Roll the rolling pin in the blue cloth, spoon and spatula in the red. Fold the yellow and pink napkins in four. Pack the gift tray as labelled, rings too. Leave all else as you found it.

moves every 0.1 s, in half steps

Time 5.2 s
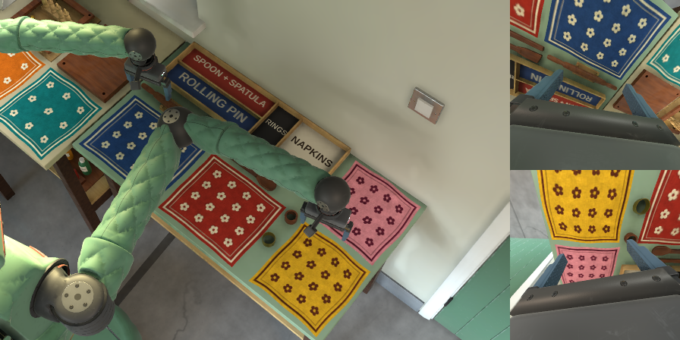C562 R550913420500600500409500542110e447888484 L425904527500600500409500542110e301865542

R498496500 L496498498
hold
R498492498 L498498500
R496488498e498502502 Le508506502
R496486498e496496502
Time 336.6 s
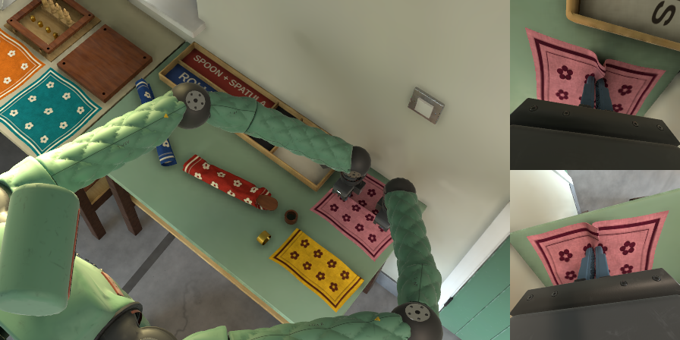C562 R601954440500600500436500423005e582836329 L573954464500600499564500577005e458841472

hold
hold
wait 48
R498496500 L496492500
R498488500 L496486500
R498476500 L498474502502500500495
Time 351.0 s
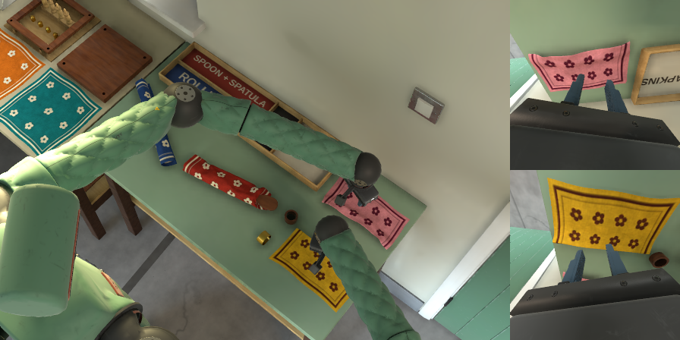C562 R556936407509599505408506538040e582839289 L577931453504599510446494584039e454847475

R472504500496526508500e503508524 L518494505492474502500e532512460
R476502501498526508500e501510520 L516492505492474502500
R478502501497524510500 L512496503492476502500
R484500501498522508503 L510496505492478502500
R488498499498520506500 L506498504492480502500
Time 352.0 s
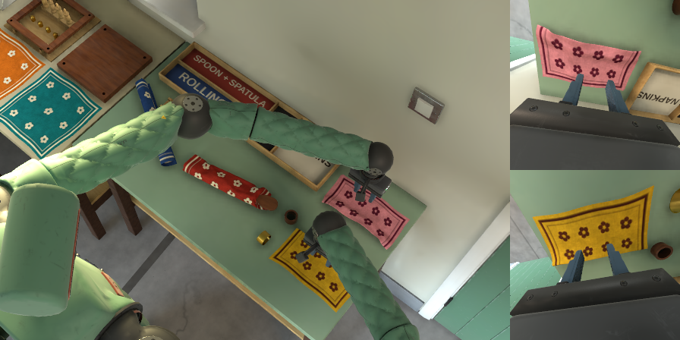C562 R550937407499600500423500564043e582841293 L583931454500600500423500564042e458849469

hold
hold
R496504500
R496514500
R496524500
R496534500500500500503
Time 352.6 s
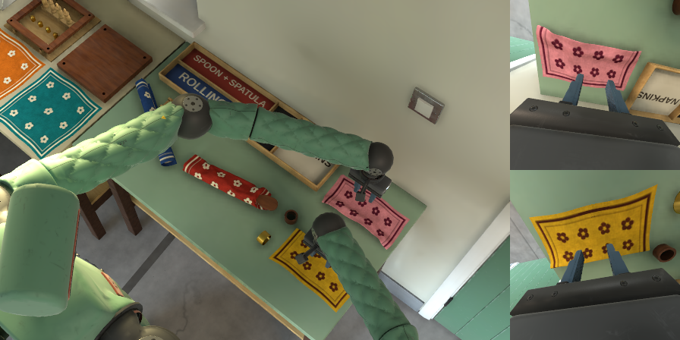C562 R550941408500600500423500564043e582842293 L583931454500600500423500564042e458849469

R496540500
R496538500e499520520
R496532500e499516520
R496526500e499514516
R496518498
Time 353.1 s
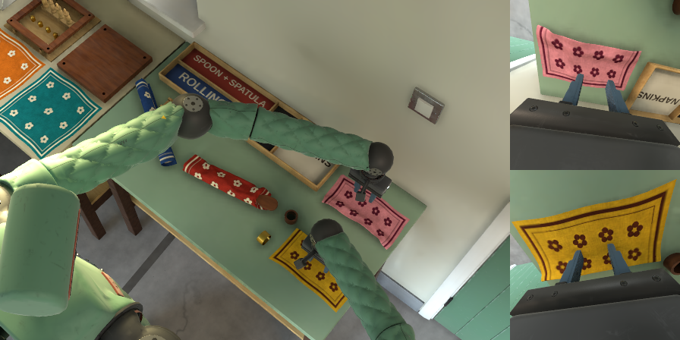C562 R549951408499600500423500564046e582846296 L583931454500600500423500564042e458849469

R498512500 L496496498
R498508500
R498504500
R498500500
hold
hold
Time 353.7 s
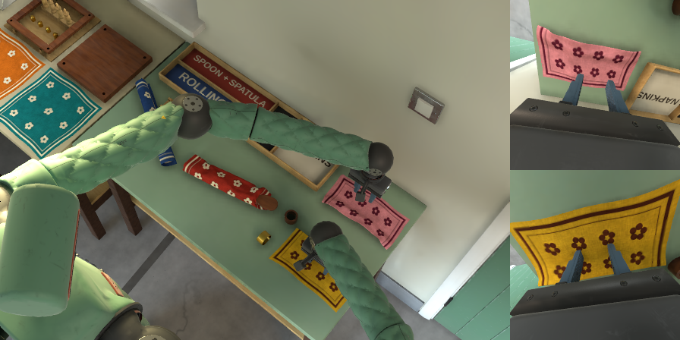C562 R549954408499600500423500564046e581847297 L583931454500600500423500564042e458849469

R496498500500500500490
hold
R498500500
hold
hold
hold
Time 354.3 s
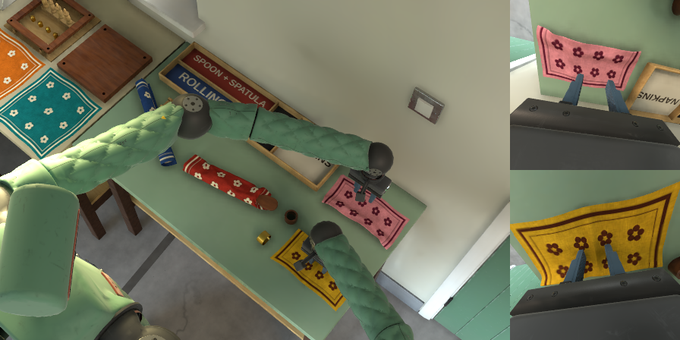C562 R549954408499600500423500564036e581847297 L583931454500600500423500564042e458849469

R496498500500500500490
R498500500500500500490
hold
hold
R496500500500500500492
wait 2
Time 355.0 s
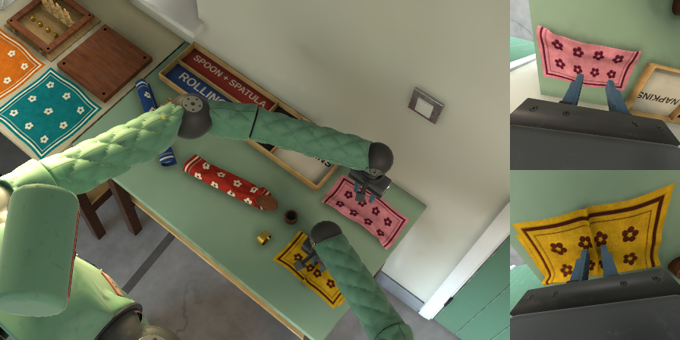C562 R549954408499600500423500564018e581847297 L583931454500600500423500564042e458849469

hold
R498500498500500500491
hold
R496500500
hold
R496500500500500500495
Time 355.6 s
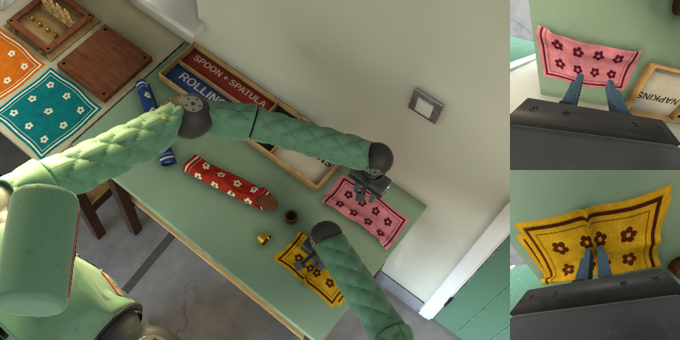C562 R549954408499600500423500564009e581847297 L583931454500600500423500564042e458849469

R496500500500500500495
hold
hold
R498500498
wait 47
R496496500
R496492500
R498488500
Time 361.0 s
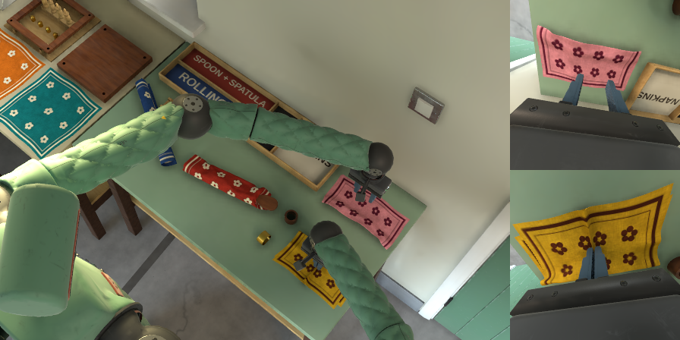C562 R549953408499600500423500564002e581847297 L583931454500600500423500564042e458849469

R498482498
R498478498
R498476500
R498478500
R496480500
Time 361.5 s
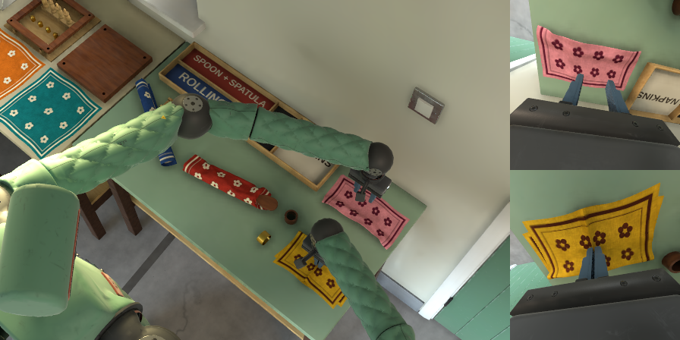C562 R549949407499600500423500564002e582846295 L583931454500600500423500564042e458849469

R496484500
R498488500
hold
hold
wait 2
R496500500
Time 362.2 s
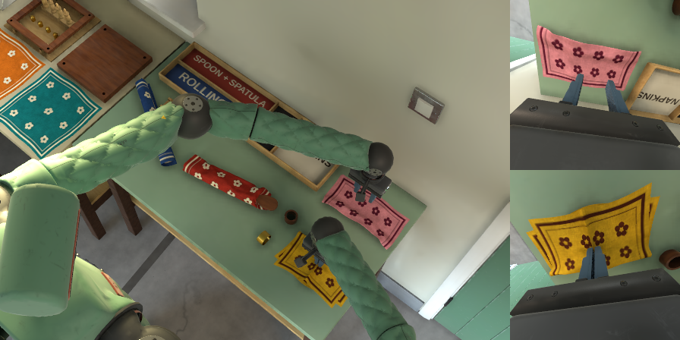C562 R549947407499600500423500564002e582845295 L583931454500600500423500564042e458849469

R498504500
R498508500
R498512500
R498516502
R498516502e501506518
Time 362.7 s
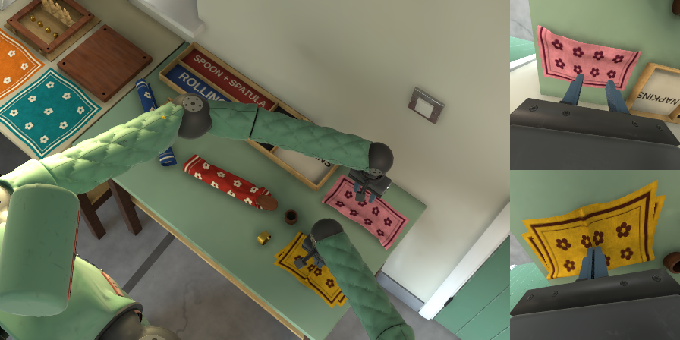C562 R549950408499600500423500564002e582847296 L583931454500600500423500564042e458849469

R498512500
R500508500
R498506500
R498504502
R500502502
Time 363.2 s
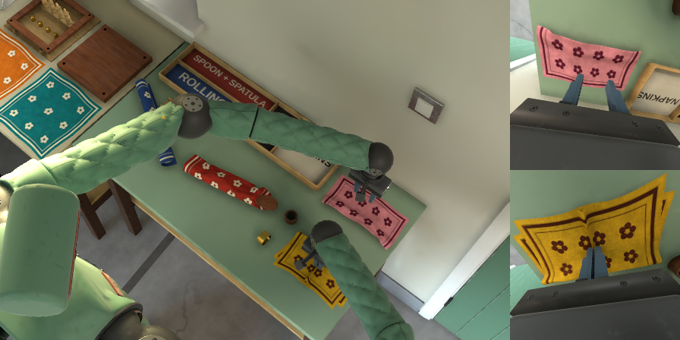C562 R550954408499600500423500564002e582847297 L583931454500600500423500564042e458849470

R500500502500500498506
hold
R498498502500500500512
hold
R500498502500500500507
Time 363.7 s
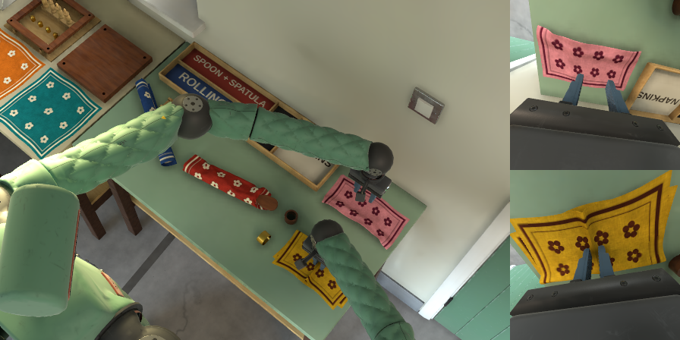C562 R550954409500600500423500564014e582847298 L583931454500600500423500564042e458849469

R500498502
R500498502500500500507
R500498502
R500498502500500500507
R500498502
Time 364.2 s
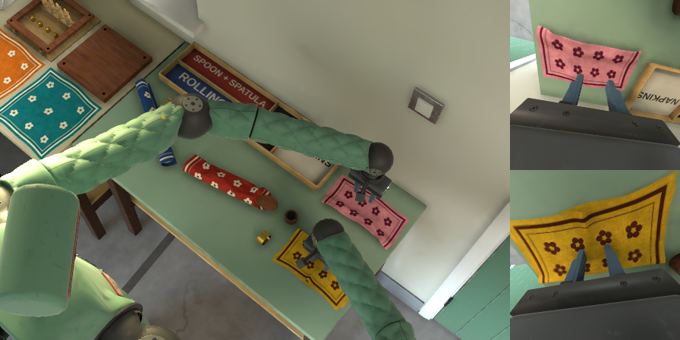C562 R551954409499600500423500564034e582847298 L583931454500600500423500564042e458849469

R500498502500500500507
hold
R500498502500500498507
hold
R498498502
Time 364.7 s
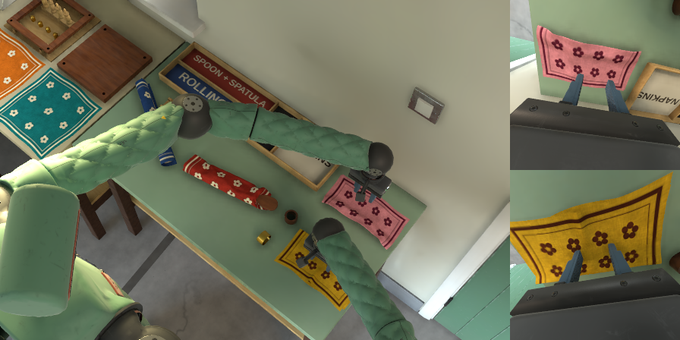C562 R551954410500600500423500564048e582847299 L583931454500600500423500564042e458849469

R500498502
hold
R498492502
R500486502500500500508
R504476506
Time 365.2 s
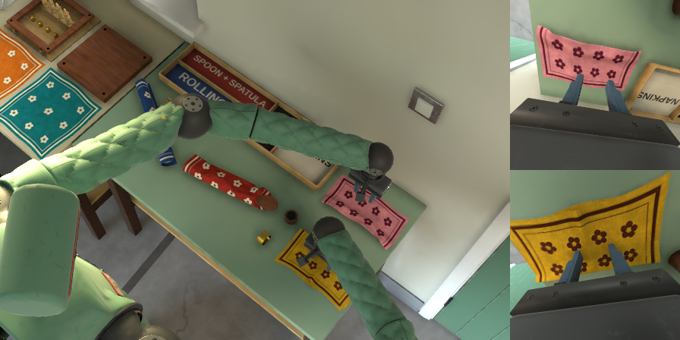C562 R552953410500600500423500564048e582847299 L583931454500600500423500564042e458849469

R507468512500500500514
R511466517
R513470519
R507482512
R500492504
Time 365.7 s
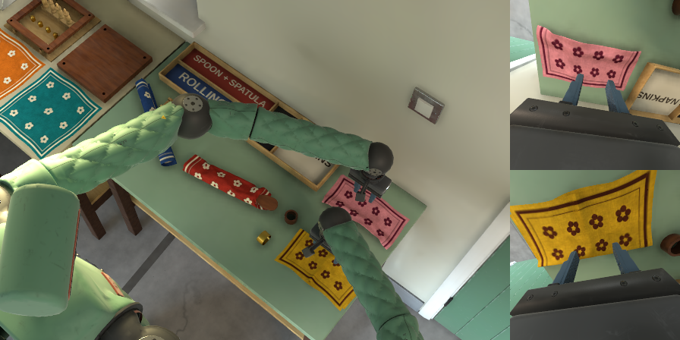C562 R555946414500600500423500564062e582845300 L583931454500600500423500564042e458849470

hold
hold
R502500500500500500504
R506504502500500500509
R510510507
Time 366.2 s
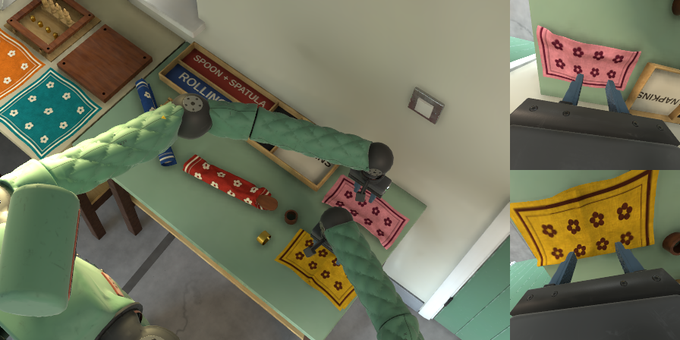C562 R556947415499600500423500564071e582845300 L583931454500600500423500564042e458849470

R512514507500500500505
R510514505
R506514504e499508518
R502514502e499510518
R498514500e499510516
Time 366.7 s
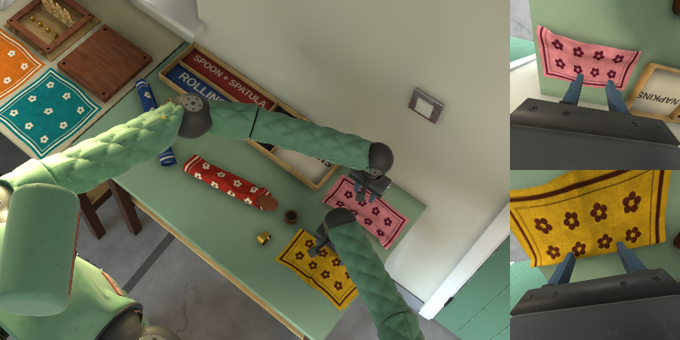C562 R559952416499600500423500564076e582846302 L583931454500600500423500564042e458849469

R496512500
R498506502
hold
R500498498
R502498494
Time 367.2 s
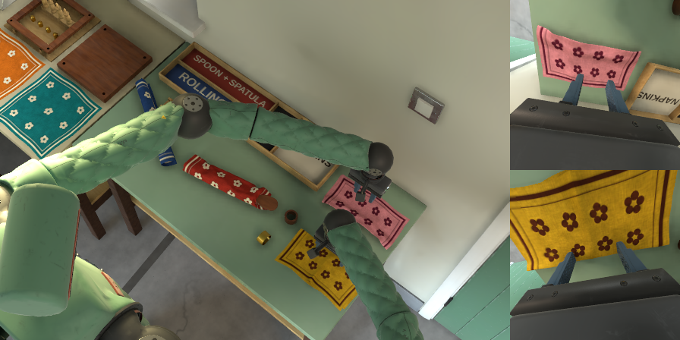C562 R559954416499600500423500564076e582847303 L583931454500600500423500564042e458849469

R504498492
R509498490
R511498489
R513498487
R515498485
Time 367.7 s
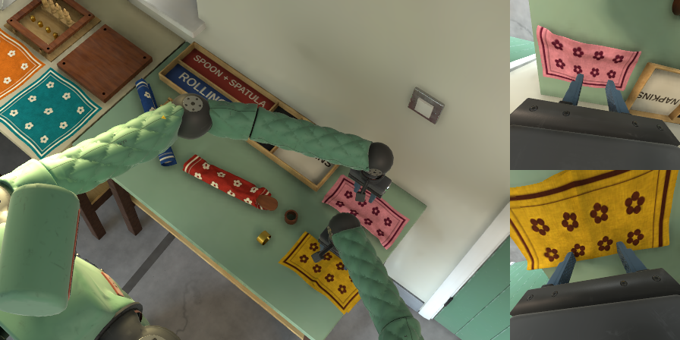C562 R562954413499600500423500564076e582847300 L583931454500600500423500564042e458849469

R517498483
R517498485
R515498487
R513498487
R509498490
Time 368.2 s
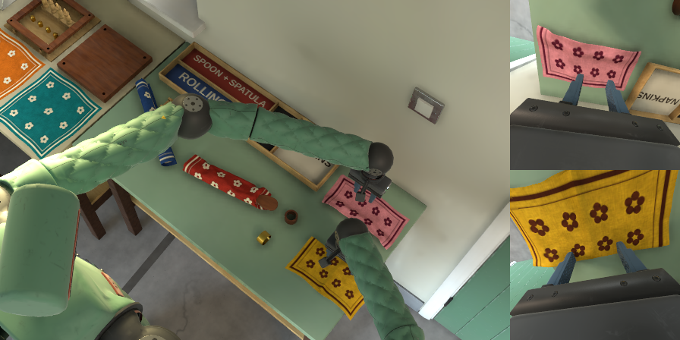C562 R567954409499600500423500564076e582846295 L583931454500600500423500564042e458849469

R506498492
hold
R500496498500500500497
R500488494
R503478490500500500497
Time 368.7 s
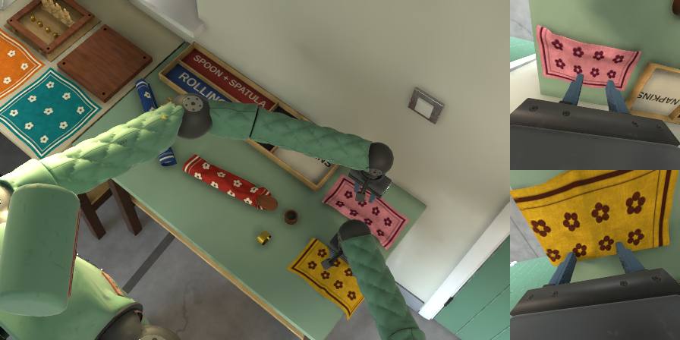C562 R568953408499600500423500564071e582846294 L583931454500600500423500564042e458849469

R503468486
R501462484e501486488
R501466486e501488490
R501474490e500494496
R500486494e502496506
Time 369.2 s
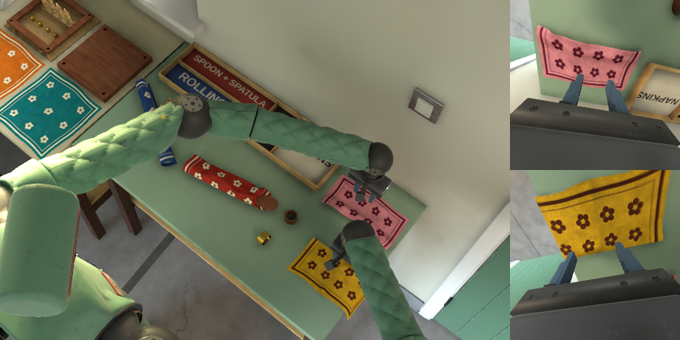C562 R569945405499600500423500564071e581842288 L583931454500600500423500564042e458849470

Re501502510
hold
hold
R500494494506500504497
R505490488509500511500
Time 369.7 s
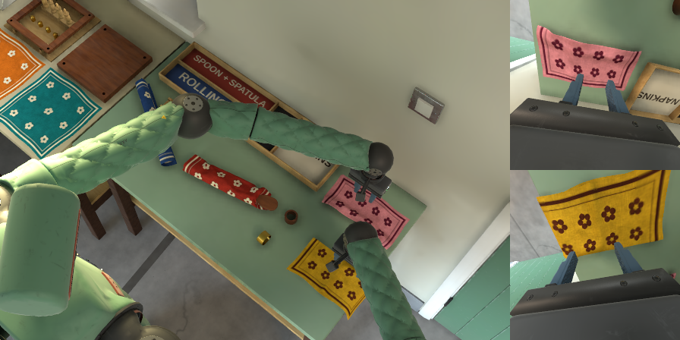C562 R570945404497600502423496564068e581841287 L583931454500600500423500564042e458849470

R511486479513500515500
R516484473515500517500
R522480465517500519500
R524478463517500519497
R526480459517500519500
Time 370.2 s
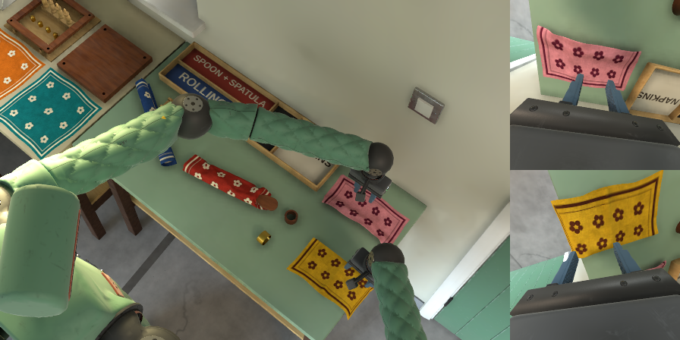C562 R576940395480597517426474562065e578839270 L583931454500600500423500564042e458849470

R524482461517500519500
R522486463517500521500
R520490467517500521500
R518496469517500521500
R516502471517500519497
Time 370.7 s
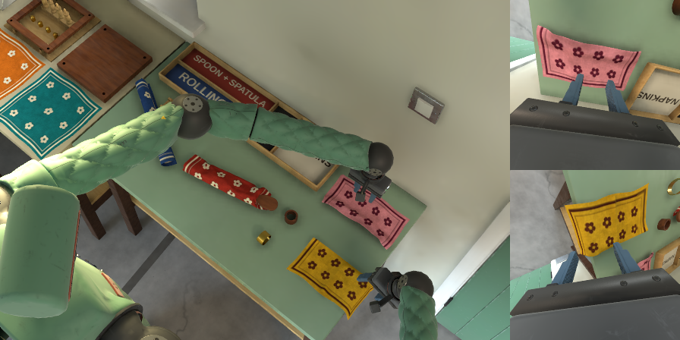C562 R582939386462587531433451556065e573839257 L583931454500600500423500564042e458849470

R516508471517500521500
R516510471517500521500
R516514471519500521500
R516516471519500523500e502516508
R513516475519500521500
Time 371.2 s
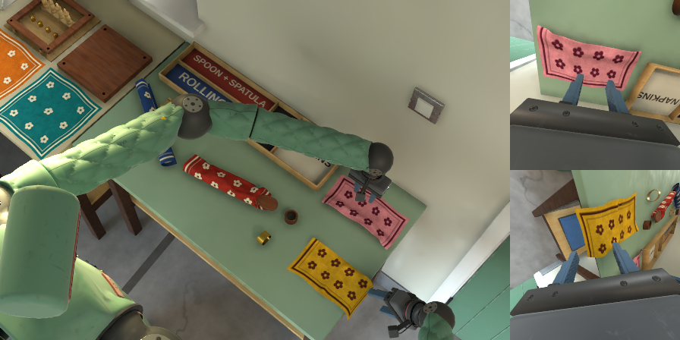C562 R587943378445571545446429545062e571841252 L583931454500600500423500564042e458849470

R513516479519500521500
R509516480517500519500
R507512482515500519497
R505508486513500517500
R502504492511502513500
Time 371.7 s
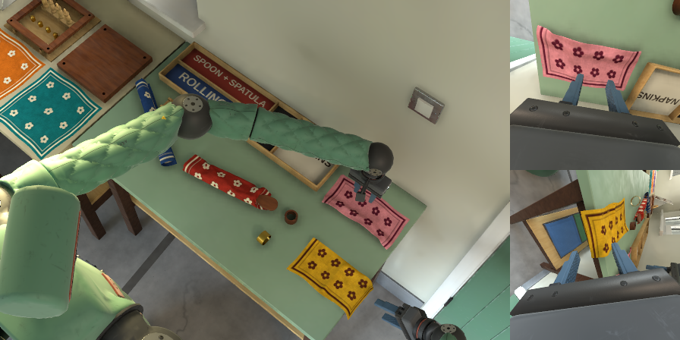C562 R590947374434553554460415534059e571846253 L583931454500600500423500564042e458849470

R498500496508502508500
hold
hold
R498496502
hold
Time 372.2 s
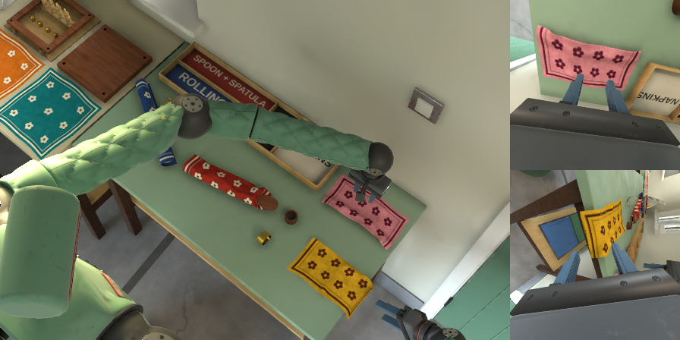C562 R590948373433550556462413532059e570847254 L583931454500600500423500564042e458849470

hold
hold
R496500502500500500503 L494506494500500498509
R492504504500498500505 L493516486500500498517
R490510505 L489530477500500500500
R488514507500500498507 L488540471500500500509
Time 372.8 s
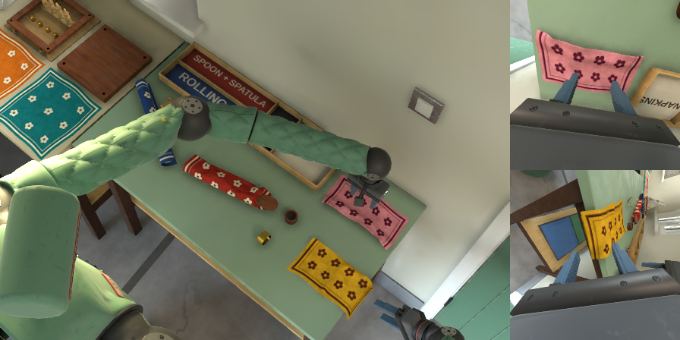C562 R589949374433550555462413532059e571848255 L582935451501600500423500564059e458852469

R485518509 L486548467
R483520509 L484550467500500500508e512534469
R483520511 L487544473e516528467
R481518513500500500504 L491536481
R481512515 L495528490
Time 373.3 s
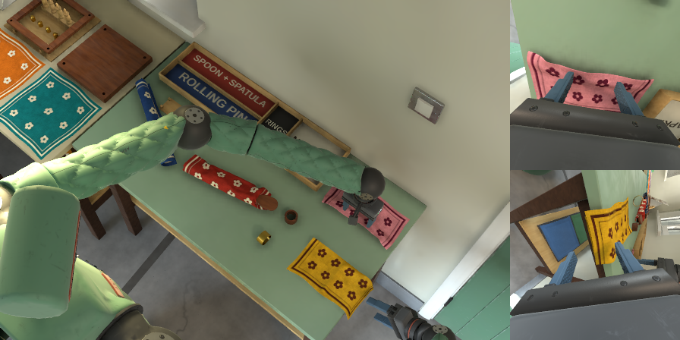C562 R585955377433550555462413532070e571852257 L579948444500600500423500564076e458859467

R481506513 L496518496
R481502513 L498512498
R481498513 L498512498
R479496515 L498508498
R477498517 L498504498
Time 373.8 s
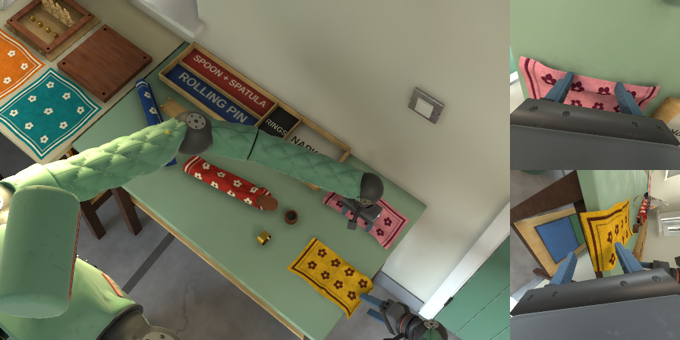C562 R581957381433550555462413532070e571853259 L580953443500600500423500564076e458862465

R477498517e507510524
R477498517 L498498498
R479496517 L500498496
R481496513 L504498492
R487496509 L509496490
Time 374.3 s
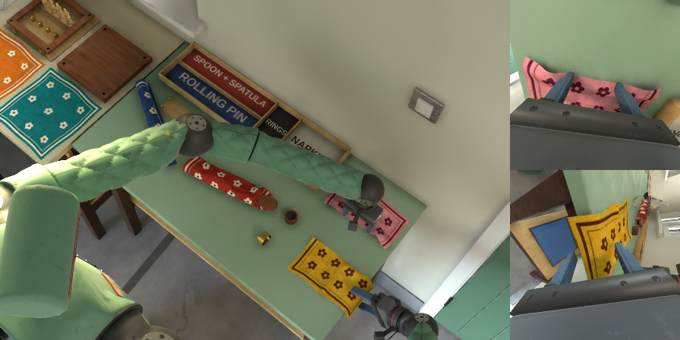C562 R575957385433550555462413532070e572853261 L580954442500600500423500564076e459862463

R490498505 L511496489
R492496504 L513496487
L515496485
L515496483
R498494500 L513496485
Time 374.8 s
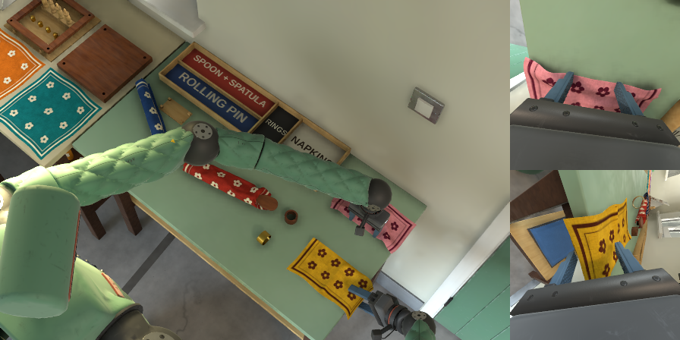C562 R574957386433550555462413532070e572854261 L585954438500600500423500564076e463863457

R498490500 L513496487
R498488500 L511496487
R498486500 L507496490
R498484500 L504496492
R498482498
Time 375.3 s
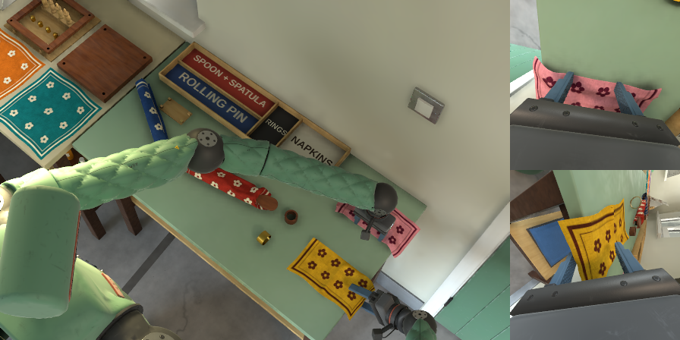C562 R574955386433550555462413532070e572852260 L588954436500600500423500564076e466863452

R498480498 L498494500
R498480500 L494486502
R498480500 L492474502e511490487
R498480498 L490464505
R498482498 L490456505
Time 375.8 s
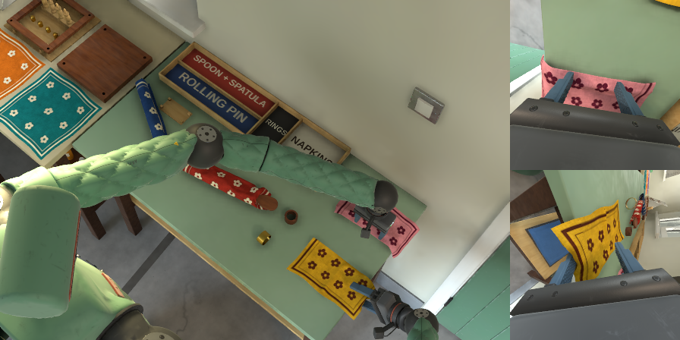C562 R575950386433550555462413532070e572850258 L588949436501600500423500564076e465860455

R498488498 L490462505
R498492500 L492470504
L494482502
R498494500
hold
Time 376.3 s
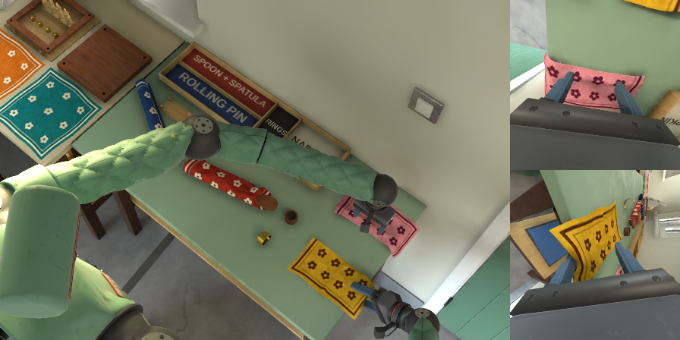C562 R575949386433550555462413532070e571850258 L587944437500600500423500564076e464857459

R498496500
hold
R498496500500500500485 L496494500
L492486504500506500500
R498498498500500500470 L488476507500514500497
R500498498 L479464513500518500500
R500498498500500500479 L471452514500520500500e493478520
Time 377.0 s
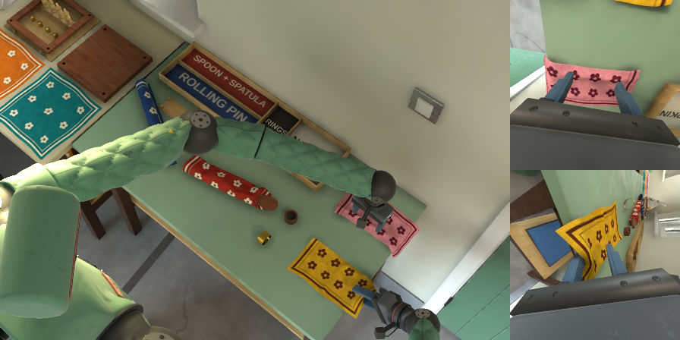C562 R575949386433550555462413532040e572850258 L584940439500600500429500570072e462855463

R502498496 L465444520500522500500
R502500494500500500479 L463444522500522500497
R502500494 L461452524500522500500
R502500496 L459462526500522500500
R502500496 L452470527498524500500e472490533
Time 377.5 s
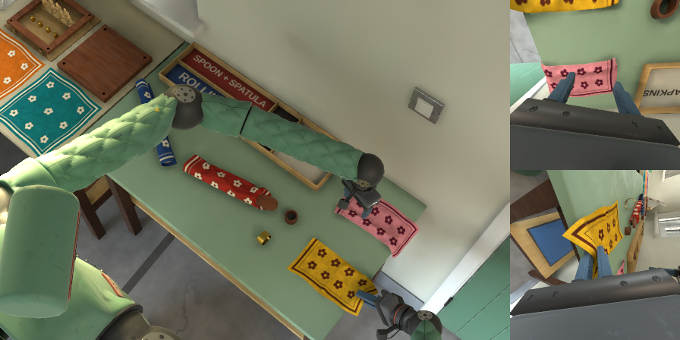C562 R576950385433549555462413532010e571850257 L575927445501600501445500584070e453847477

L448476531498526498500e464490538
L442480535498524496500e458496542
L438482537498524498497e454498542
L461488522498514500500
L486494507
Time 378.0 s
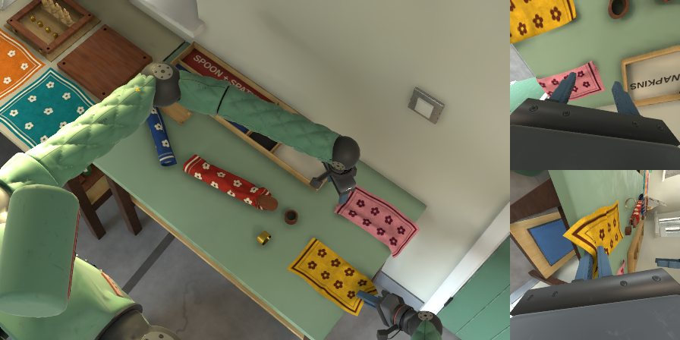C562 R576950385433550555462413532010e571851257 L561922453503600498464503593067e439843490

R500498498 L498496498500500500500
hold
hold
hold
hold
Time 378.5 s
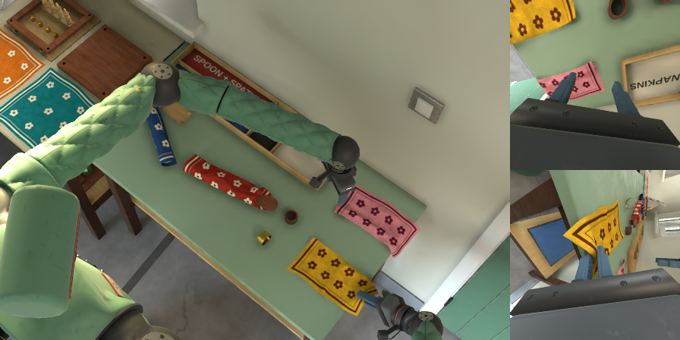C562 R577950384433549555462413532010e571851257 L561922453503600498464503593067e439843490

hold
hold
R498496498
hold
hold
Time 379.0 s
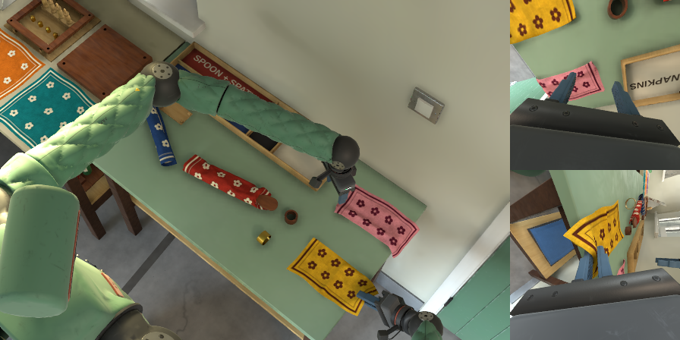C562 R577950384433549555462413532010e571850257 L561922453503600498464503593067e439843490

hold
hold
R496490502498500498500e505500514 L465492520500512498500
R496482502496500496500e505492510 L432486540498524496497
R494470504496500494500 L417482552496526494500
R492462504496500494500 L413484551496526494500
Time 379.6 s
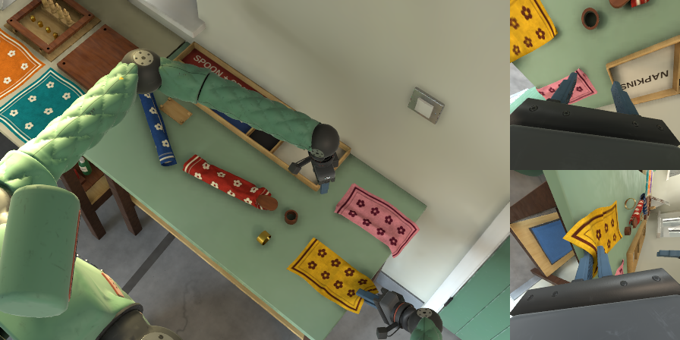C562 R576946385435553554459415534010e572848256 L547920462507600497480505598064e426842499

R494456504496500496500 L413486551498528496500e423500544
R494460502494500496500 L415488547498526496500e424496540
R492460506492500492500 L417490548498526496500e424500536
R489458509491500489500 L417494548498526496496e422508532
R487454511491500487500 L421494546496526496500e422508528
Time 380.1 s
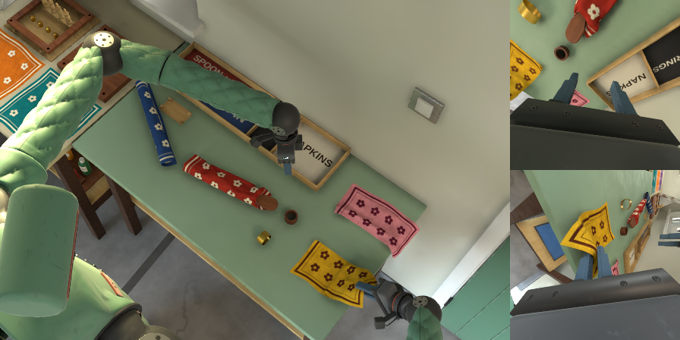C562 R574935387439561550453421540010e571842253 L525918475510599493505506600060e401840512

R483452513489500485500 L423494544496524496500e427504524
R481450515489500485500 L426496542498522494500e429504520
R481448517489500485500 L423500544498522492500e423508518
R481448517489500487500 L421504544499522490500e417510515
R481450517487500487500 L417506546499522490500e411510513
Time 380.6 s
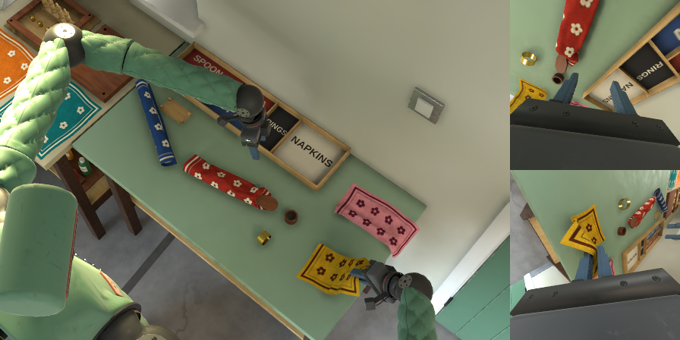C562 R570922391448574543443433548010e571836252 L504919487516598489527507596060e376841518

R479450517487498485500 L415508547499522490500e411510509
R479450519487498483500 L415508547499524490500
R481452519487500483500 L419510544499522490500
R483450521485500483500 L421510544498522492500
R481448525483500481500 L428508540498522492500
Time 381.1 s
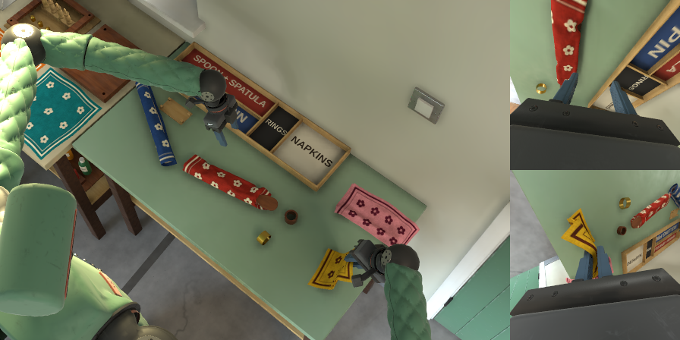C562 R565909397461586532434450555010e573832255 L482921499522596483548504588060e348843519

R480446529483500481500 L434510536499520490500e436504494
R482446531483500479500 L442508531499518490500
R480446531483500479500 L453506525500518492500
R484450529483500481500e524480569 L467504516500516494500
R484452527483500481500 L477500509500514494500
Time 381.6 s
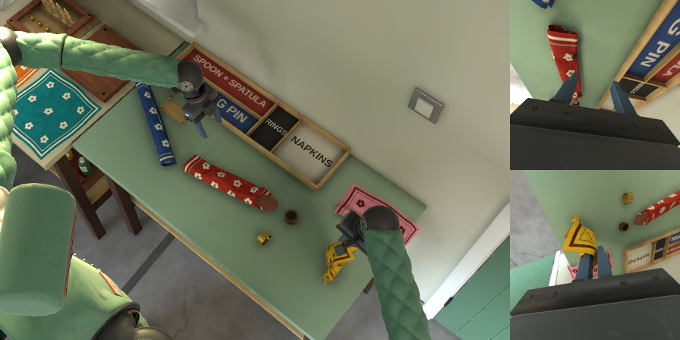C562 R561895405478596517426472562010e578828268 L470924506526594479562500578060e332844518

R487456525485500481500 L488500503
R487464519485500483500
R491474514487498485500
R493484510489498487500
R496490504494500492500
